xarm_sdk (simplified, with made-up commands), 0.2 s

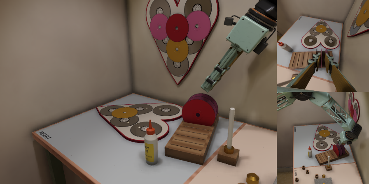R 880 4 177, -11 53 -84, 99 14 -4, 20. Camera 192 -330 411, 67 67 -32, 69 -72 -6
arm.set_servo_cartesian([879.7, 4.0, 176.9, -177.0, -32.8, 96.6])
arm.set_gripper_position(97)

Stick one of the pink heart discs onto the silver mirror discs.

arm.set_servo_cartesian([881.7, -16.1, 165.9, -181.3, -30.6, 105.4])
